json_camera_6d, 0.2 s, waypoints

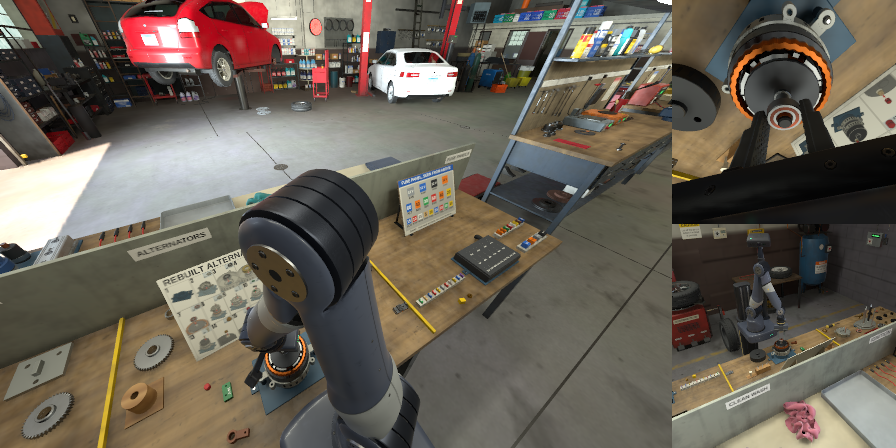R -147 339 621, 0 60 80, -100 0 0, 34. Base. Camera 821, 0 -78 -63
{"arm": {"position": [-0.147, 0.339, 0.621], "rotation": [0.000, 0.797, -0.604, -1.000, 0.002, 0.003], "gripper": 0.034}, "base": [0.000, 0.000, 0.000]}

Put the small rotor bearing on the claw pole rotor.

{"arm": {"position": [-0.147, 0.343, 0.625], "rotation": [0.000, 0.797, -0.604, -1.000, 0.002, 0.003], "gripper": 0.000}, "base": [0.000, 0.000, 0.000]}
